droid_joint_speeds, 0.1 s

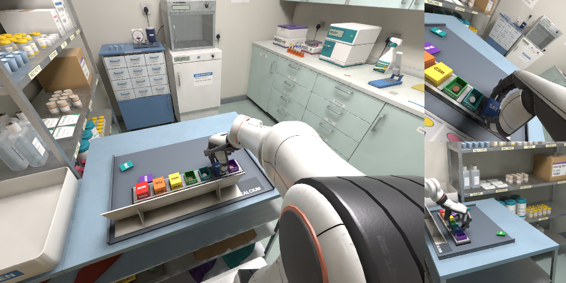R joints 19 -12 132 19 31 -49, 515 -84 64, 0 0 -100, 100 2 0, 46, tips 21 32 176, 34 99 177, 9 99 177, -15 61 80, -31 59 73. Torso joints 395. Base. Camera 19 127 632, 73 -27 -63, -34 -94 0

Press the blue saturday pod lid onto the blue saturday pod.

[-0.03, 0.06, 0.04, 0.11, -0.11, -0.04, 0.77, 0.000, 0.000, 0.000, 0.000, 0.000, 0.000, 0.000, 0.000, 0.000, 0.000, 0.000, 0.000, 0.000, 0.000, 0.000, -0.001, 0.000, 0.000, 0.00]
